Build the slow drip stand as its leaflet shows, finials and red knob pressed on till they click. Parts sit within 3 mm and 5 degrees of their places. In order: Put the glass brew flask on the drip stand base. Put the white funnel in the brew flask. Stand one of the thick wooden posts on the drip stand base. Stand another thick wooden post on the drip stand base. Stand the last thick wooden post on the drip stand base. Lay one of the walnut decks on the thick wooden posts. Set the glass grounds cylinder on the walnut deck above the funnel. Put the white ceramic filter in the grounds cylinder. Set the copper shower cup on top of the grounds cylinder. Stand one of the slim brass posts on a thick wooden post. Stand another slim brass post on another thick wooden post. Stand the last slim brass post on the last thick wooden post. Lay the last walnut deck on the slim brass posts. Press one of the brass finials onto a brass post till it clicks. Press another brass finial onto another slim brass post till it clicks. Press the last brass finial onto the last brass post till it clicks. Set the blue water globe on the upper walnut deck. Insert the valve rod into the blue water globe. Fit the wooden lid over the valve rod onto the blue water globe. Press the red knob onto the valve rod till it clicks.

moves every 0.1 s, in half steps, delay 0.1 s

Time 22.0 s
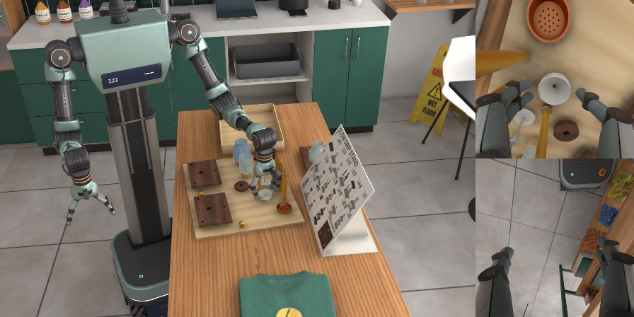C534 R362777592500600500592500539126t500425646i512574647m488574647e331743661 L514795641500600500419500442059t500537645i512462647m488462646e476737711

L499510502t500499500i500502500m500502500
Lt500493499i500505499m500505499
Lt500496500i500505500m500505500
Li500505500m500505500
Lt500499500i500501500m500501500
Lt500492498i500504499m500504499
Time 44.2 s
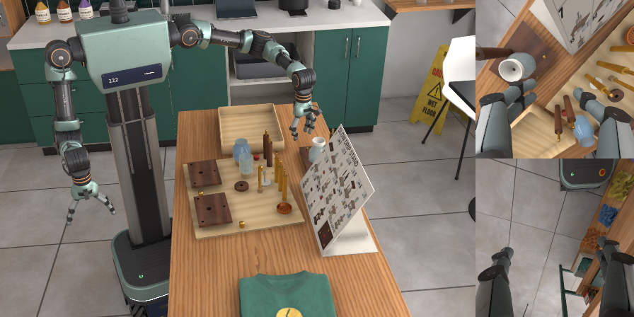C534 R362777592500600500592500539126t500425646i512574647m488574647e331743661 L553758686500600500430500429057t500538645i512464646m488464646e515690756

B499499505
B495498519
B489496537
B486494550
L495496509 B485493554
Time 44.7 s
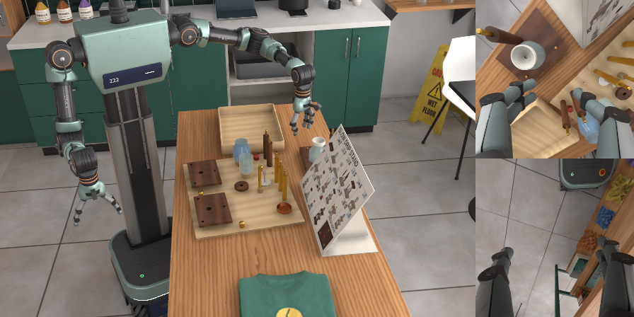C534 R370777592500600500589500546126t500425646i512574647m488574647e333743660 L553758701499600500435500424057t500538645i512464646m488464646e511690765

B487494546
B491497530
hold
hold
hold
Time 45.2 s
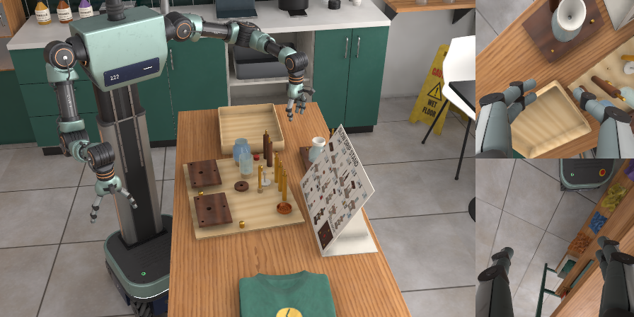C534 R381777597500600500583500556126t500425646i512574647m488574647e338743658 L550758725500600499444499417057t500538645i512464646m488464646e500691786

hold
hold
hold
hold
hold
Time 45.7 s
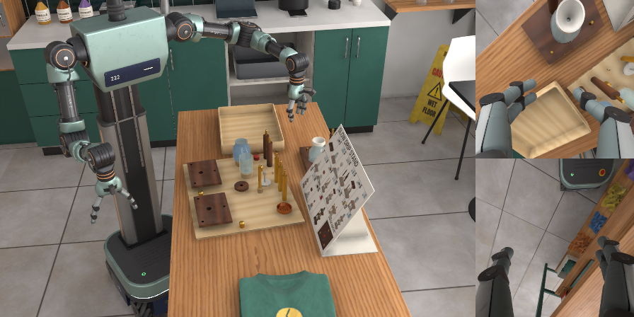C534 R381777596500600500583500556126t500425646i512574647m488574647e338743658 L551758725500600500444500417057t500538645i512464646m488464646e500690786

hold
hold
L482484487500502500500
L465474473
L440474460500506500500
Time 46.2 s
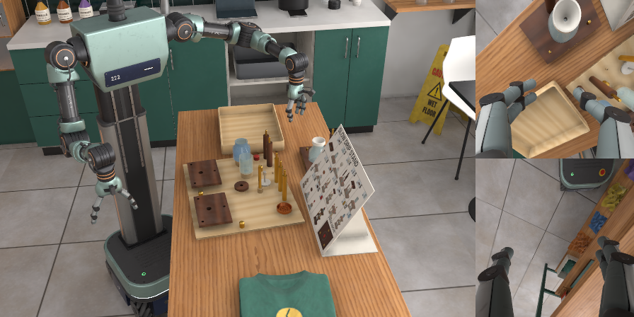C534 R381777596500600500583500556126t500425646i512574647m488574647e338743658 L548756722499600500443500418057t500538645i512464646m488464646e500690786

L418484454500508500500
L402492459500508500500
L398498470500508500500
L406512484500508500500
L424524496
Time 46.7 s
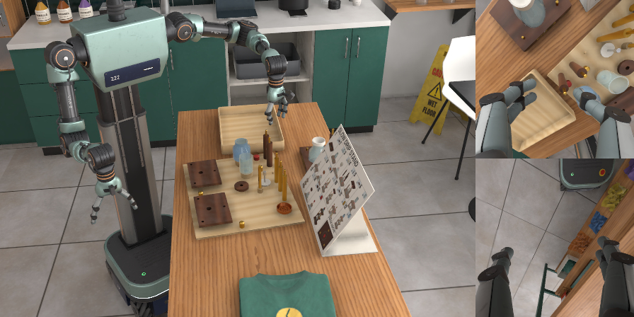C534 R381777596500600500583500556126t500425646i512574647m488574647e338743658 L527754713500600500438501422057t500538645i512464646m488464646e500690787

L453536501499502502500
L477538503499502502500
L492524502
hold
hold
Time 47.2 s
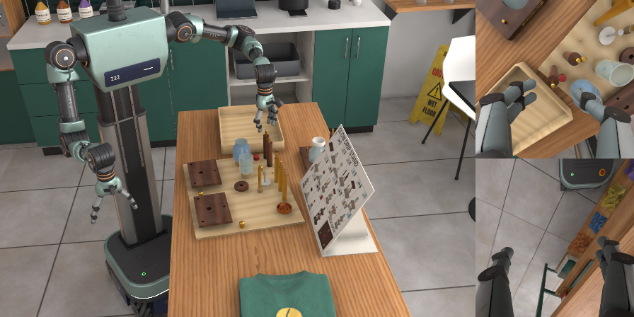C534 R381777596500600500583500556126t500425646i512574647m488574647e338743658 L518762713500600500436500423057t500538645i512464646m488464646e496696789

hold
L499524502t500496500i500504500m500504500
L501550503499500497500t500488500i500512500m500512500
L498558503
L498552503t500488500i500512500m500512500
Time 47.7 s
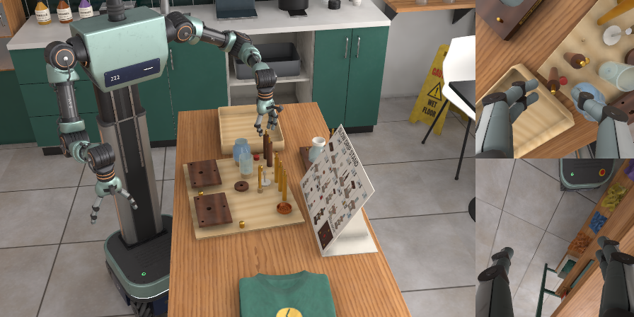C534 R381777596500600500583500556126t500425646i512574647m488574647e338743658 L519771713500600500436500423040t500529645i512472647m488472647e491706788

L497538501500500500500t500488500i500512500m500512500
L496524500t500488500i500512500m500512500
L497510501t500498500i500502500m500502500
Lt500492497i500506498m500506498
Lt500486494i500511496m500510496
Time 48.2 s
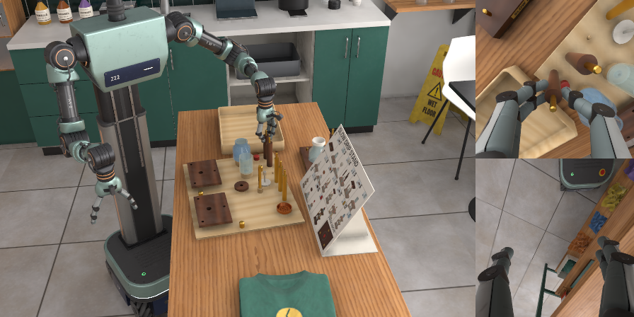C534 R381777596500600500583500556126t500425646i512574647m488574647e338743658 L518777713500600500436500423020t500518645i512482647m488482646e487713786

Lt500481492i500515495m500514495
Lt500484493i500514495
Lt500483493i500515495m500514495
L497494501
L497488501
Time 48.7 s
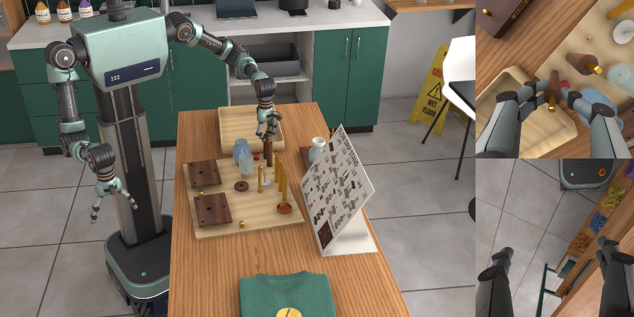C534 R381777596500600500583500556126t500425646i512574647m488574647e338743658 L519777713500600500436500423015t500516645i512484646m488484646e487713786

L497478501m500513495
L497466501
L499458502
L507452504
L520448505500502500500
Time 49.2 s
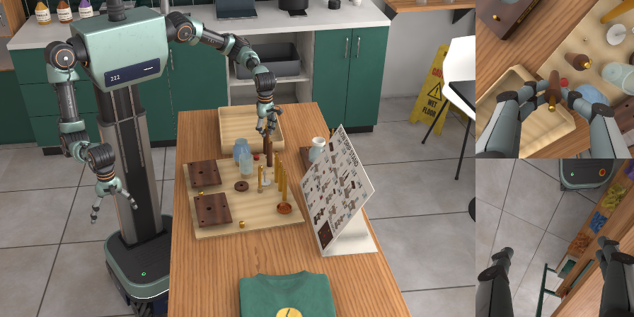C534 R381777596500600500583500556126t500425646i512574647m488574647e338743658 L519770713500600500436500423015t500516645i512484646m488484646e491707787

L546454508500504500500
L571462512500506500500
L586472514500508500500
L595480514500508500500
L595486514500508500500
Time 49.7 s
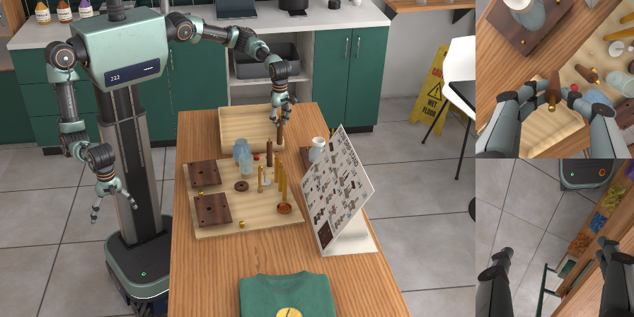C534 R381777596500600500583500556126t500425646i512574647m488574647e338743658 L536760715500600500433500426015t500516645i512484646m488484646e498696786

L594486516501508498500
L588492515501508498500
L582502514501508498500
L560520508501506498500
L534532505
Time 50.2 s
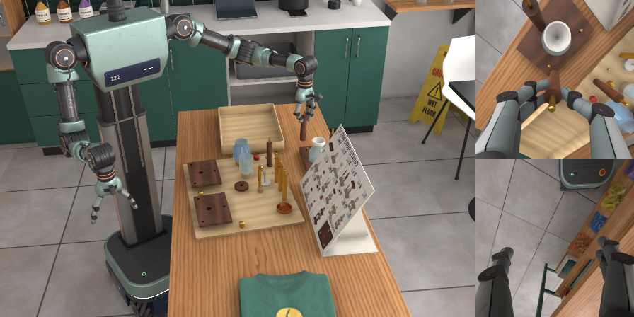C534 R381777596500600500583500556126t500425646i512574647m488574647e338743658 L561760719499600500427499431015t500516645i512484646m488484646e500707769

L514534503
L503528504
L497518501
L496512500
hold
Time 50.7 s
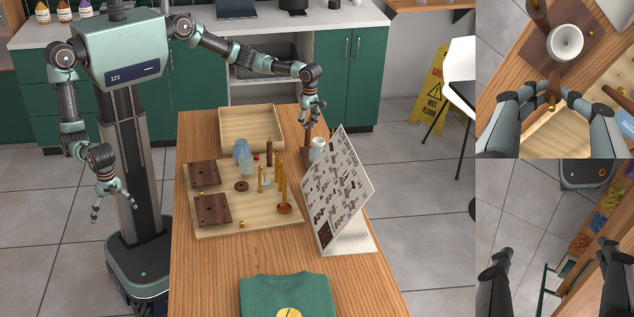C534 R381777596500600500583500556126t500425646i512574647m488574647e337743658 L563768719500600500427500431015t500516645i512484646m488484646e499710766

L497500501
hold
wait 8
L498496503
L498500503
L499506502
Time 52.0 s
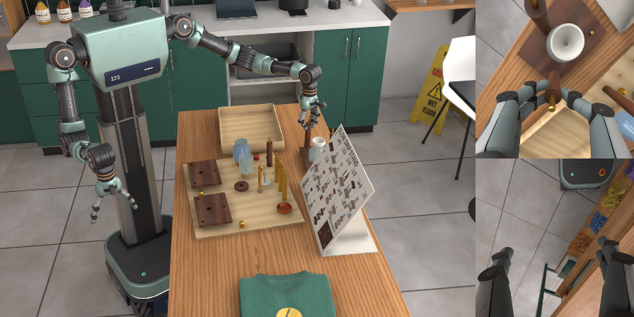C534 R381777596500600500583500556126t500425646i512574647m488574647e338743658 L564768719500600500427500431015t500516645i512484646m488484646e499710766

L497506501
hold
L496498500
L496500500
L497502501
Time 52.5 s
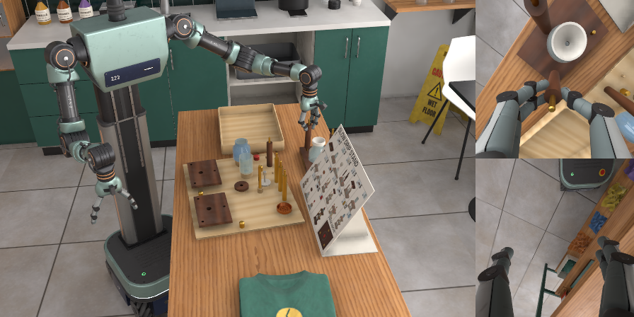C534 R381777596500600500583500556126t500425646i512574647m488574647e338743658 L564770719500600500427500431015t500516645i512484646m488484646e498711765

L497502501i500515494
L497504501
L497506501
L497508501
L497508501
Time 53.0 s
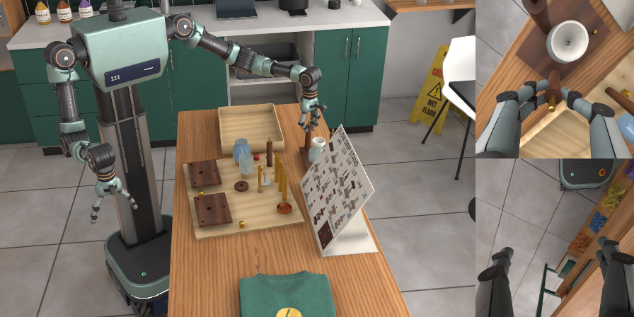C534 R381777596500600500583500556126t500425646i512574647m488574647e338743658 L564772719500600500427500431015t500516645i512484646m488484646e498712764

L497506501
L497504501
hold
hold
L497500501
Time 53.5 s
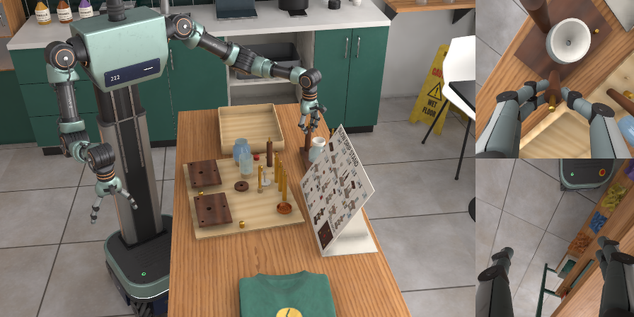C534 R381777596500600500583500556126t500425646i512574647m488574647e338743658 L564773719500600500427500431015t500516645i512484646m488484646e498712764

hold
Lt500487495i500512495m500510497
L497502501t500495498i500505498m500504499
Lt500501500i500499500m500499500
Lt500502500i500498500m500498500
Lt500503500i500497500m500497500
L497498501t500504500i500496500m500496500
L497490501t500512500i500488500m500488500
L497478501t500518500i500483500m500482500
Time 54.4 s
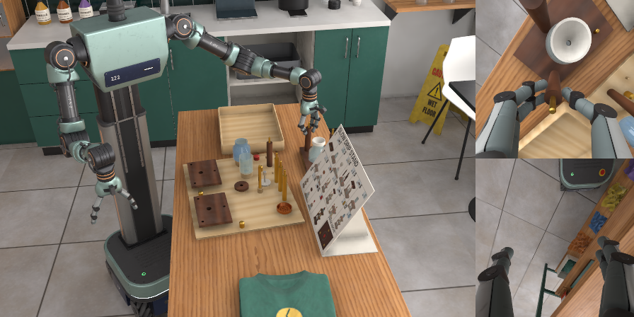C534 R381777596500600500583500556126t500425646i512574647m488574647e338743658 L564774719500600500427500431024t500521645i512480646m488481646e498712764

L497468501
L496460503t500509500i500491500m500490500
L496454503
L497450501
L496450500500502500500
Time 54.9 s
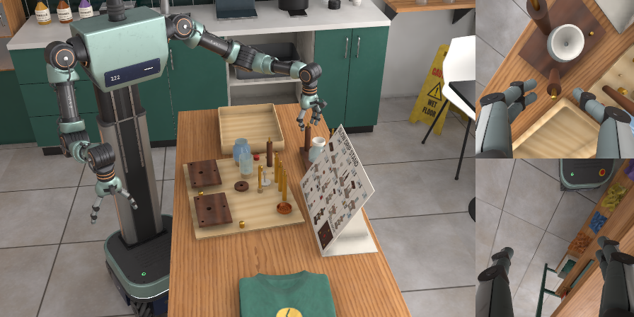C534 R381777596500600500583500556126t500425646i512574647m488574647e338743658 L564766719500600500427500431056t500537645i512464646m488464646e499709766

L485446494500504500500
L468446487500506500500
L441460474500508500500
L416478462500514500500
L404492455499516502500
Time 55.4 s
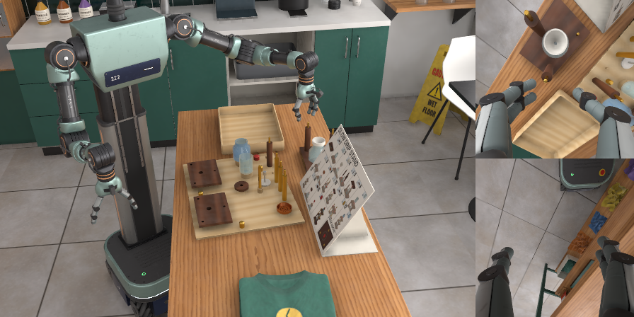C534 R381777596500600500583500556126t500425646i512574647m488574647e338743658 L557753716501600500424501435057t500537645i512464646m488464646e500705771

L400500453499518502500
L400504453499518502500
L400506453499518502500
L413516458499514502500
L426528465500512500500
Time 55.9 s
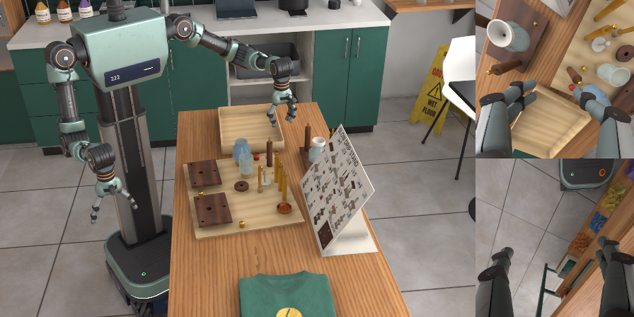C534 R381777596500600500583500556126t500425646i512574647m488574647e338743658 L532754704501600500415500448057t500537645i512464646m488464646e495712773

L451538477500508500500
L475540488
L490526497499502502500
hold
L499500502500500500500
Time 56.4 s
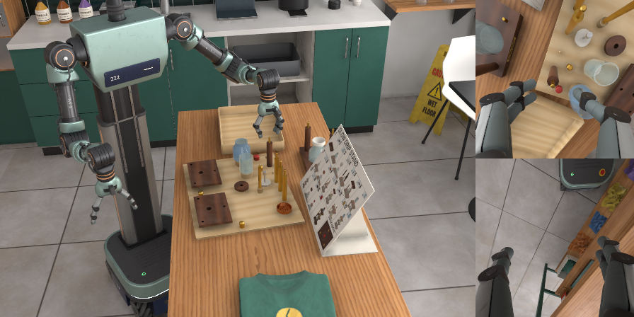C534 R381777596500600500583500556126t500425646i512574647m488574647e338743658 L521763698500600500412500453057t500537645i512464646m488464646e487723768

hold
hold
L499522502t500497500i500503500m500503500
L501546503t500489500i500512500m500511500
L498554503t500488500m500512500
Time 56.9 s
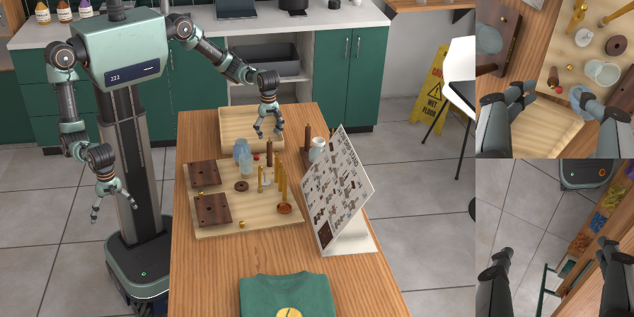C534 R381777596500600500583500556126t500425646i512574647m488574647e338743658 L521766698500600500412500453055t500536645i512465647m488465646e485725767

L499548502t500489500i500512500m500512500
L497538501t500489500i500512500m500512500
L497524501t500489500i500512500m500511500
L499510502t500497500i500501500m500501500
Lt500495499i500505499m500504499
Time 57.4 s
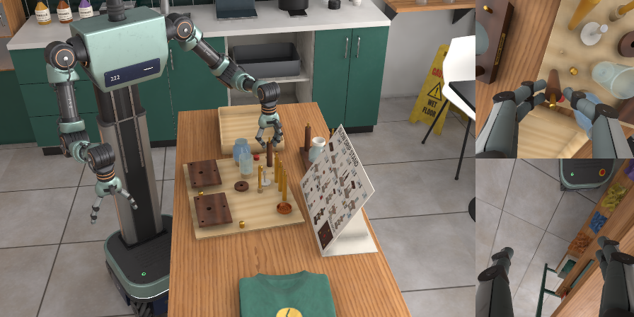C534 R381777596500600500583500556126t500425646i512574647m488574647e338743658 L521777698500600500412500453020t500519645i512482647m488482646e481729766

Lt500489495i500509496m500509497
Lt500481492i500516494m500515495
hold
hold
L497488501
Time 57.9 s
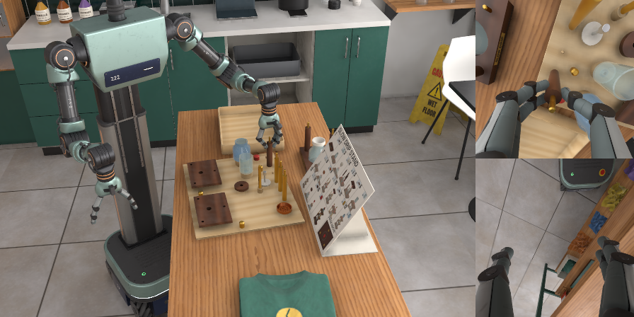C534 R381777596500600500583500556126t500425646i512574647m488574647e338743658 L521777698500600500412500453015t500516644i512484646m488484646e481729766

L497478501
L497466501
L500456500
L508450498
L521448496500504500500
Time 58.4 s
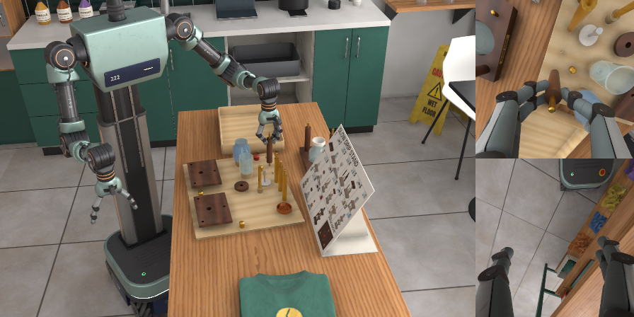C534 R381777596500600500583500556126t500425646i512574647m488574647e338743658 L521771698500600500412500453015t500516644i512484646m488484646e484726767

L546454487500508500500
L571464480500512500500
L585474475500514500500
L590482475500516500500
L595484473501516498500
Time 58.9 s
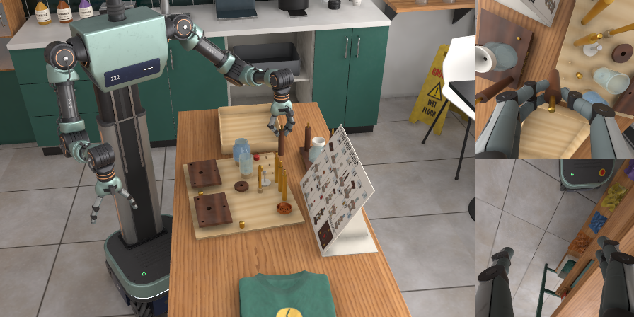C534 R381777596500600500583500556126t500425646i512574647m488574647e338743658 L536761694500600500408500460015t500516644i512484646m488484646e491722757

L593486474501516498500
L590492475501516498500
L583502475499514497500
L563518482499512497500
L537532491
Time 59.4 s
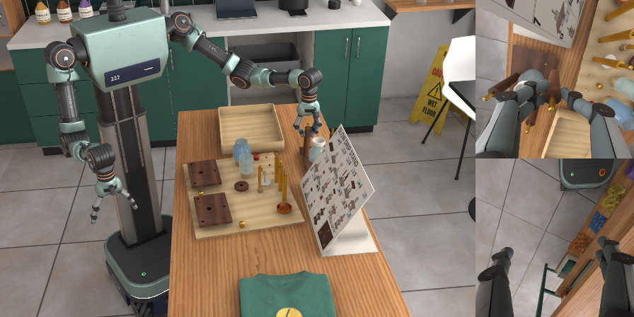C534 R381777596500600500583500556126t500425646i512574647m488574647e337743658 L562759686499600500403499475015t500516644i512484646m488484646e499710731

L515534497500504496500
L502528501
L496520503
L497514501
hold
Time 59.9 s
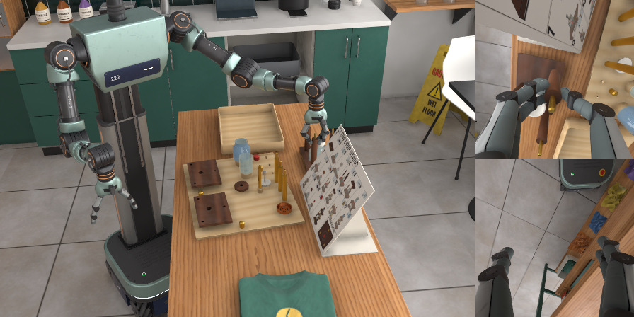C534 R381777596500600500583500556126t500425646i512574647m488574647e337743658 L566767685500600500403500477015t500516644i512484646m488484646e498710729

hold
hold
hold
hold
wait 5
L497496505
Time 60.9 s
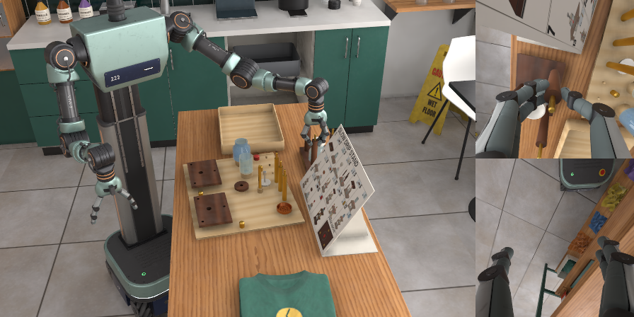C534 R381777596500600500583500556126t500425646i512574647m488574647e337743658 L566768685500600500403500477015t500516644i512484646m488484646e498710729

L496498507
L497502505m500513495
L499504502
L497504501
hold
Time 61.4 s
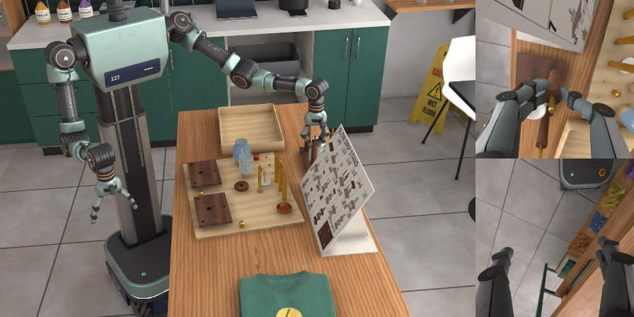C534 R381777596500600500583500556126t500425646i512574647m488574647e337743658 L566769686500600500403500477015t500516644i512484646m488484646e498710729

L496500500
L497500501
L497502501
L497502501
L497504501
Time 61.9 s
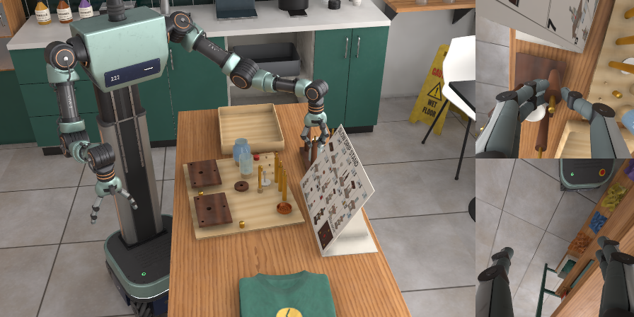C534 R381777596500600500583500556126t500425646i512574647m488574647e337743658 L566770686500600500403500477015t500516644i512484646m488484646e498711729

L496506503
L496508503
L497508501
L497506501
L497504501
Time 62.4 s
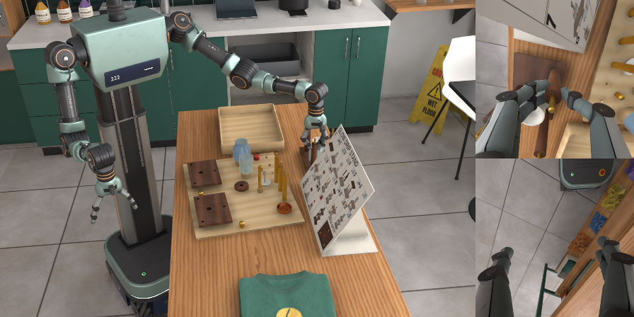C534 R381777596500600500583500556126t500425646i512574647m488574647e337743658 L566773686500600500403500477015t500516644i512484646m488484646e498711728

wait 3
L498502503t500487495i500511496m500511496
L498504503t500495499i500504499m500504499
Lt500501500i500499500m500499500
L496502503t500502500i500498500m500498500
L498500503t500503500i500497500m500497500
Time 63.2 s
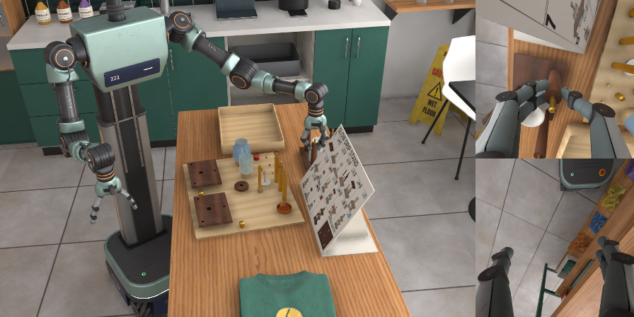C534 R381777596500600500583500556126t500425646i512574647m488574647e337743658 L566773686501600500403501477017t500517645i512483646m488484646e498711728

L498492503t500504500i500496500m500496500
L498478503t500513500i500488500m500488500
L497468501t500520501i500481501m500480501
L496458500t500526501i500475501m500474501
L496452500t500528500i500472500m500471500
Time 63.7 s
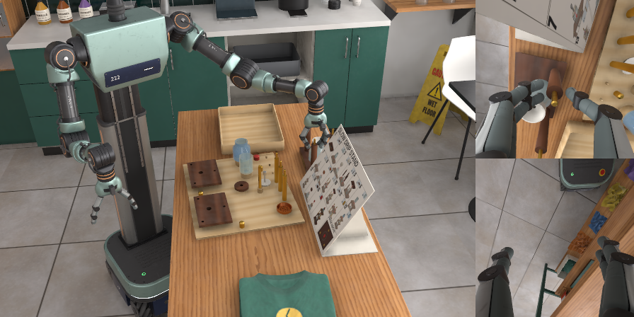C534 R381777596500600500583500556126t500425646i512574647m488574647e337743658 L566769686500600500403500477047t500533646i512469647m488469646e498711729

L497450501t500525500i500471500m500472500
L497450501t500528499i500471499m500471499
L487448502t500521500i500483500m500483500
L476452502i500488499m500489500
L454464500m500495500
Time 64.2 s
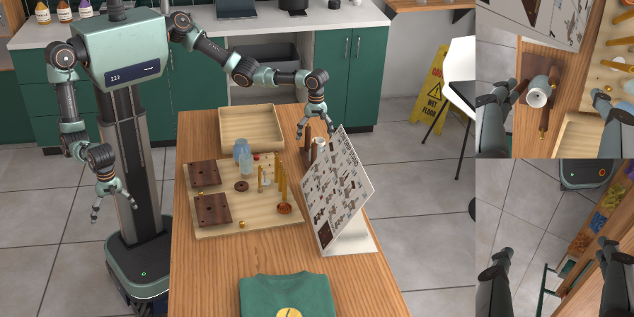C534 R381777596500600500583500556126t500425646i512574647m488574647e337743658 L564757686501600500403501477125t500572646i512430647m488430647e499710732

L434482500t500502500
L416498499t500501500
L409508499501502503500i500499500
L408516497
L419520498
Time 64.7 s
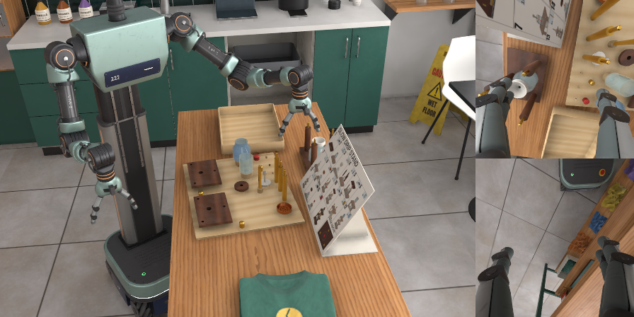C534 R381777596500600500583500556126t500425646i512574647m488574647e337743658 L548754685501600500402501478126t500576646i512426646m488426647e494719740

L439522498
L463522500
L482514499
hold
hold
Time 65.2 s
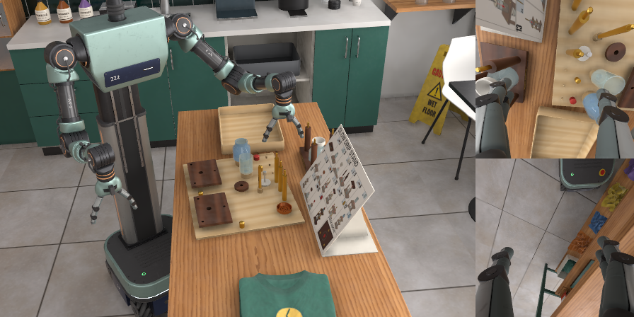C534 R381777596500600500583500556126t500425646i512574647m488574647e337743658 L534760685500600500402500478126t500576646i512426646m488426647e488725745

hold
B499499500
B495492500
B488479501
B480466501
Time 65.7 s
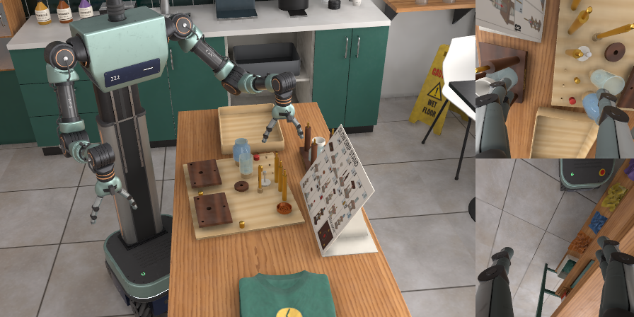C534 R380777596500600500583500556126t500425646i512574647m488574647e336743658 L534760685499600500402499478126t500576646i512426646m488426647e487725745

B475457501
B473455501
B475458501
L503502502 B481469501
B490482501
